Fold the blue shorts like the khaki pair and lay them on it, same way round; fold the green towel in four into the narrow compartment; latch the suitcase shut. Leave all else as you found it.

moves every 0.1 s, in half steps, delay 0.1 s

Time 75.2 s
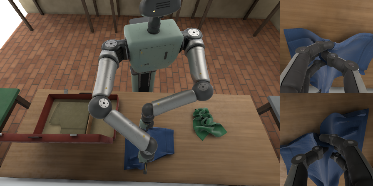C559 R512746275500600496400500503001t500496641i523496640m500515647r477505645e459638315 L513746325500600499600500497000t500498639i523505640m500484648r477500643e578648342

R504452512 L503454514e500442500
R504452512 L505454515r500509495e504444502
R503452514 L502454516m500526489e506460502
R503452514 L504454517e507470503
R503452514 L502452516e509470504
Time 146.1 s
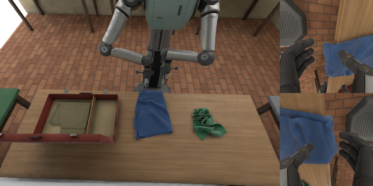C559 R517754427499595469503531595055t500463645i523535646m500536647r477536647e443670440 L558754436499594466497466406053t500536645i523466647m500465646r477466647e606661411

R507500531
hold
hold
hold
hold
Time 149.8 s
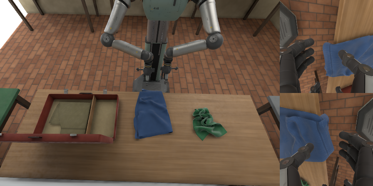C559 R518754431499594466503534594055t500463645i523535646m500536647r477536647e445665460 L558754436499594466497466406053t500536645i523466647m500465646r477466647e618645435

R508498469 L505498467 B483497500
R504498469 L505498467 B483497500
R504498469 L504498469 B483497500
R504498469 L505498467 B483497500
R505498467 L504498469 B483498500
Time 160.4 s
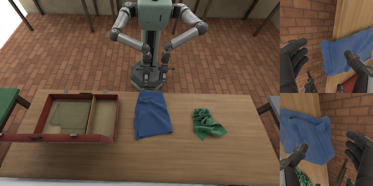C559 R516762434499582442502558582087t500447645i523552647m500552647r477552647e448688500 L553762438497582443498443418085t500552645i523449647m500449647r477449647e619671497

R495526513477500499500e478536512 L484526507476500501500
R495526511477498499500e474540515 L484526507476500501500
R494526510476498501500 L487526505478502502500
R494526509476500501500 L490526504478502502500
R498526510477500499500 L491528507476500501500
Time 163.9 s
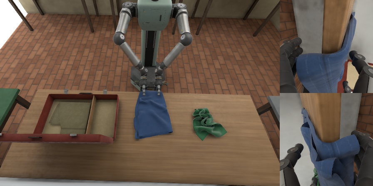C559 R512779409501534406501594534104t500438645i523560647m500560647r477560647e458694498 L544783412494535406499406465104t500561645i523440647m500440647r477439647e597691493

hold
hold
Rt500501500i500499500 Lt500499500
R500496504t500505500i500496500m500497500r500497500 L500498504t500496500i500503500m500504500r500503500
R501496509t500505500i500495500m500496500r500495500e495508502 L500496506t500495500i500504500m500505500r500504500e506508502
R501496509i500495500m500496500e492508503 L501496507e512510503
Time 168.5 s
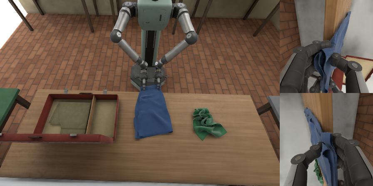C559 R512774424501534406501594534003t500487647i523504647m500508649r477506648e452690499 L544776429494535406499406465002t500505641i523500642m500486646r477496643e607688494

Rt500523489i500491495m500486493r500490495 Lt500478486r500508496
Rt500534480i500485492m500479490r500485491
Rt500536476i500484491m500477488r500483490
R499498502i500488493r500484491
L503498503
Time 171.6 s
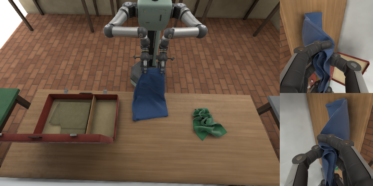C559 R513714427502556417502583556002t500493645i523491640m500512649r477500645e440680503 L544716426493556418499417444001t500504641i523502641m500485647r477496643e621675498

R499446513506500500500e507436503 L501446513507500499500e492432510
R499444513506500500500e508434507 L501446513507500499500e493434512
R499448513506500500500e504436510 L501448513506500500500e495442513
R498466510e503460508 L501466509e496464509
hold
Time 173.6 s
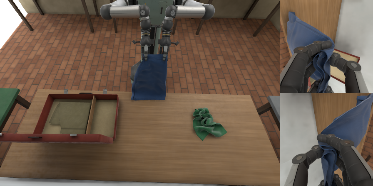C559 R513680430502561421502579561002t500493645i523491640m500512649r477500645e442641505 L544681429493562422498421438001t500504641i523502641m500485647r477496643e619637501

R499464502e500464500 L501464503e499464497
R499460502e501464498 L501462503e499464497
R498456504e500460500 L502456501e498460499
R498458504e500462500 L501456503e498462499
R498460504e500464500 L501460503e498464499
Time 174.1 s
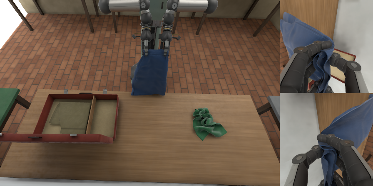C559 R513671430502561421502579561001t500493645i523491640m500512649r477500645e442632505 L544671429493562422498421438001t500504641i523502641m500485647r477496643e619628501

R499460502e501464498 L501462503e499464497
R499458502e501462498 L502460501e499462497
R499454502e500458500 L502456501e498460499
R499460502e500462500 L501460503e498464499
R498466504e501468498 L501466503e499468497
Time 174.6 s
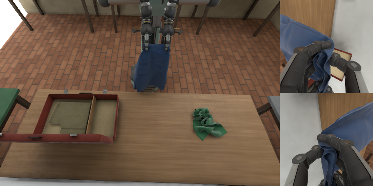C559 R513659430502561421502579561001t500493645i523491641m500512649r477500645e442621505 L544660429493562422498421438001t500504641i523502641m500485647r477496643e619617501

R498458504e501462498 L501458503e499462497
R499454502e500458500 L502454501e498458499
R499460502e500462500 L501460503e498462499
R498464504e501466498 L501464503e498466499
R498460504e501464498 L501460503e498464499
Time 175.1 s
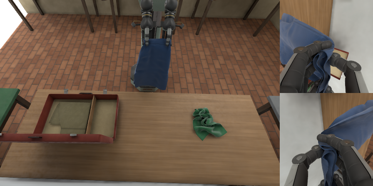C559 R513648430502561421502579561001t500493645i523491641m500512649r477500645e442608505 L544649429493562422498421438001t500504641i523502641m500485647r477496643e619604501

R499458502e500462500 L501458503e498462499
R499460502e501464498 L501460503e498464499
R498460504e501466498 L501462503e499466497
R498460504e501464498 L501462503e499464497
R499464502e498462499 L501464503e499462497
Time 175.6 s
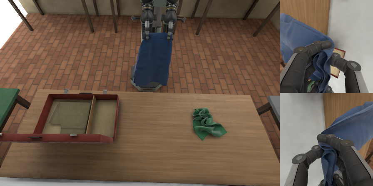C559 R513638430502561421502579561001t500493645i523491641m500512649r477500645e442600505 L544639429493562422498421438001t500504641i523502641m500485647r477496643e619596501

R499472502e499468497 L501470503e499468497
R498480504e499480497 L501480503e498478499
R498490504 L502490501e498490499
Le498500499
hold
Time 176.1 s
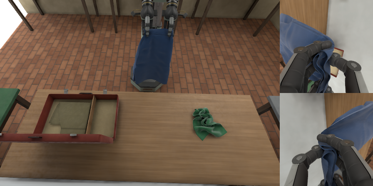C559 R513633430502561421502579561001t500493645i523491641m500512649r477500645e442592505 L544634429493562422498421438001t500504641i523502641m500485647r477496643e620588501

R499496502
hold
L502496505
hold
L501498503
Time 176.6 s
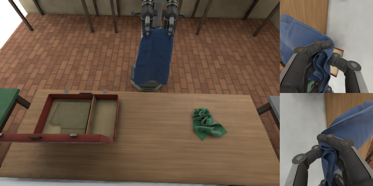C559 R513633430502561421502579561001t500493645i523491641m500512649r477500645e442592505 L544634429493562422498421438001t500504641i523502641m500485647r477496643e620588501

hold
hold
hold
hold
hold
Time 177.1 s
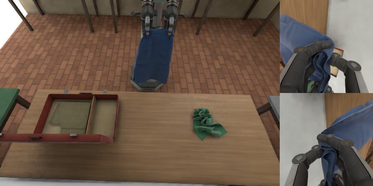C559 R513633430502561421502579561001t500493645i523491641m500512649r477500645e442592505 L544634429493562422498421438001t500504641i523502641m500485647r477496643e620588501

hold
hold
hold
hold
hold
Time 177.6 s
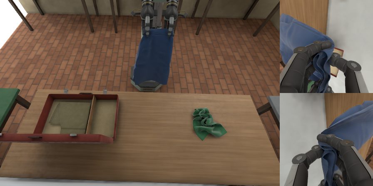C559 R513633430502561421502579561001t500493645i523491641m500512649r477500645e442592505 L544634429493562422498421438001t500504641i523502641m500485647r477496643e620588501

hold
hold
hold
hold
hold
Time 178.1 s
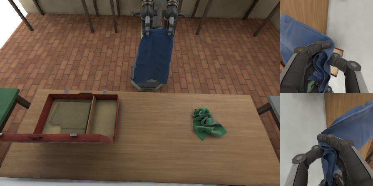C559 R513633430502561421502579561001t500493645i523491641m500512649r477500645e442592505 L544634429493562422498421438001t500504641i523502641m500485647r477496643e620588501

hold
hold
hold
hold
hold
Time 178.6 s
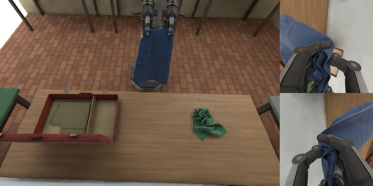C559 R513633430502561421502579561001t500493645i523491641m500512649r477500645e442592505 L544634429493562422498421438001t500504641i523502641m500485647r477496643e620588501

R500500506 L502498505
R500504522503500499500e498486504 L502498520501500498500e498488504
R500506537e496472509 L502500538e498470510
R501504546503502499500e497466512 L503500546503500499500e498462514
R501504550504502500500e499466513 L502502548e500462515
R502504548504500500500e499466513 L503502546504500500500e498462516
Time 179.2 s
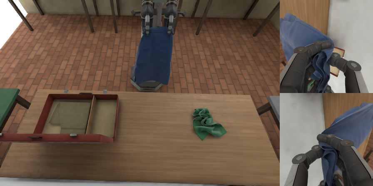C559 R513634436502563422503578563001t500493645i523491641m500512649r477500645e441587507 L544634435493563422498422437001t500504641i523502641m500485647r477496643e620582503

R502504544504500500500e498468514 L503504545e496462516
R500504543e500466515 L502506544504500500500e495462517
R502504544504500502500e504462517 L502506544504500500500e494462519
R503504546504500500500e506460517 L503504546504500500500e494460521
R502504544504500500500e504464517 L503504545e492464519
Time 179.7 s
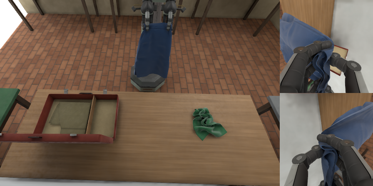C559 R513635448502566425503575566001t500493645i523491641m500512649r477500645e442575512 L544635447493565425498424435001t500504641i523502641m500485647r477496643e619569509

R501502530e502476512 L502502531503500499500e495478513
hold
R499502502
hold
hold
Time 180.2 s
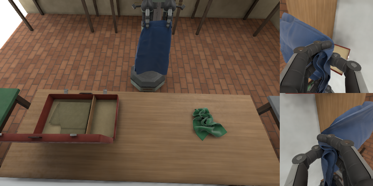C559 R513636453502567426503574567001t500493645i523491641m500512649r477500645e443572513 L545636452494567426497426433001t500503641i523502641m500485647r477496643e618566511

hold
B502497500
B505493500
B509488500
L494502498 B513484500
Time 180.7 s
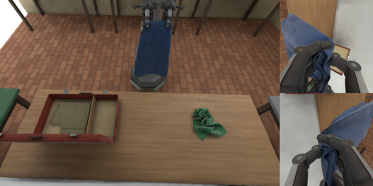C559 R512636452502567426503574567001t500493645i523491641m500512649r477500645e440572511 L544636451493567426498425433001t500503641i523502641m500485647r477496643e615566509

B517478500
B520474499
B523470499
B526467500
B528463500
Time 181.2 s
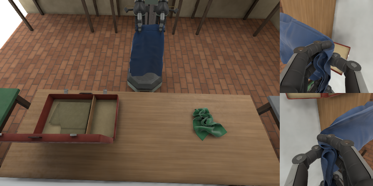C559 R498636441502567426503574567001t500493645i523491641m500512649r477500645e425572501 L529636440494567426497426433001t500503641i523502641m500485647r477496643e600566498

B531459500
B534456499
B537452499
B538450499
B540448500
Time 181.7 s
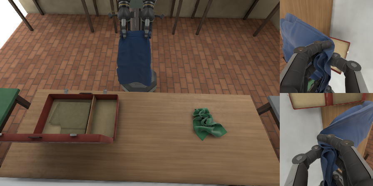C559 R476636426501567426503574567001t500493645i523491641m500512649r477500645e405572487 L508636425493567426497426433001t500503641i523502641m500485647r477496643e580566483

B542446500
B543444499
B544443499
B545442499
B545442499
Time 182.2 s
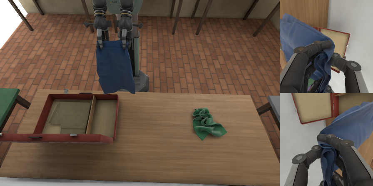C559 R442636402501567426503574567001t500493645i523491641m500512649r477500645e368572460 L473636401493567426497426433001t500503641i523502641m500485647r477496643e543566457

B545442499
B545442500
B544442500
B544443499
B543445499
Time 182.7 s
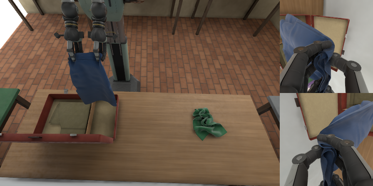C559 R413636381501567426503574567001t500493645i523491641m500512649r477500645e342572442 L444636379493567426497426433001t500503641i523502641m500485647r477496643e517566438

B542446499
B539449500
B537452500
B535455499
B533458499
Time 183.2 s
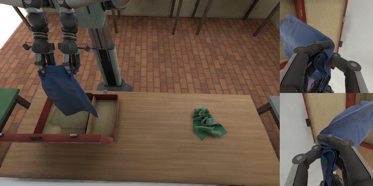C559 R382636359501567426504574567001t500493645i523491641m500512649r477500645e313572421 L413636358493567426497426433001t500503641i523502641m500485647r477496643e488566416

B531460500
B527465500
B524468499
B521472499
B518476500
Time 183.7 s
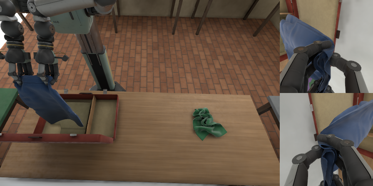C559 R359636343501567426504574567001t500493645i523491641m500512649r477500645e288571404 L390636342493567426496426433001t500503641i523502641m500485647r477496643e463566399

B514481500
B511487500
B508491500
B504495500
hold
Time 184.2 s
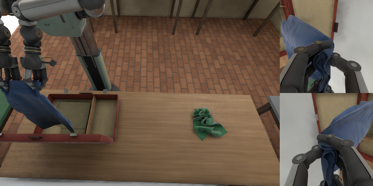C559 R351636337501567426504574567001t500493645i523491641m500512649r477500645e281571399 L382636336493567426496426433001t500503641i523502641m500485647r477496643e456566394

R502498505
hold
hold
hold
R499500502
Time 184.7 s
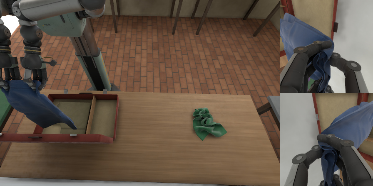C559 R351636338501567426504574567001t500493645i523491641m500512649r477500645e281572399 L382636336493567426496426433001t500503641i523502641m500485647r477496643e456566394

R499498502 L499498502
hold
R500498504
hold
hold
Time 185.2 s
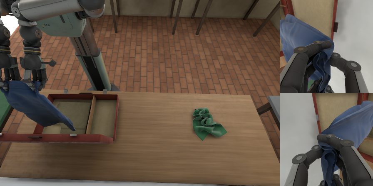C559 R351636337501567426504574567001t500493645i523491641m500512649r477500645e281571399 L382636336493567426496426433001t500503641i523502641m500485647r477496643e456566394

hold
hold
hold
hold
hold
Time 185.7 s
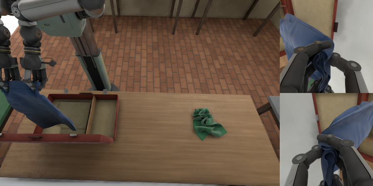C559 R351636337501567426504574567001t500493645i523491641m500512649r477500645e281571399 L382636336493567426496426433001t500503641i523502641m500485647r477496643e456566394

hold
hold
hold
hold
hold
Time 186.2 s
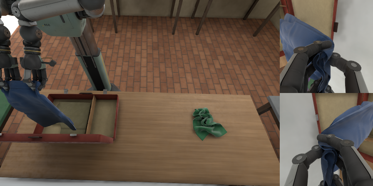C559 R351636337501567426503574567001t500493645i523491641m500512649r477500645e281571399 L382636336493567426496426433001t500503641i523502641m500485647r477496643e456566394

hold
hold
hold
hold
hold
